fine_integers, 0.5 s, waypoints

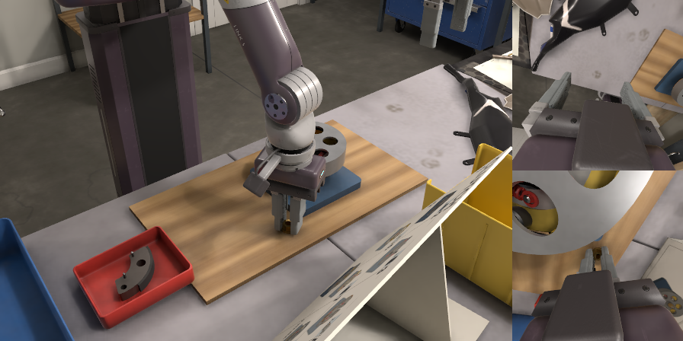R 520 -38 23, 1 0 -100, 83 55 0, 16. L 403 400 192, 1 1 -100, 18 -98 -1, 94. Base. Camera 1022 -412 596, -68 42 -60, 54 84 -2
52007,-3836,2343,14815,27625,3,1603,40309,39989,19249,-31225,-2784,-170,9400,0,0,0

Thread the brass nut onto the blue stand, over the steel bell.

51523,-3200,6521,13596,28228,25,20,40313,40000,19247,-31227,-2783,-171,9400,-1,13,2
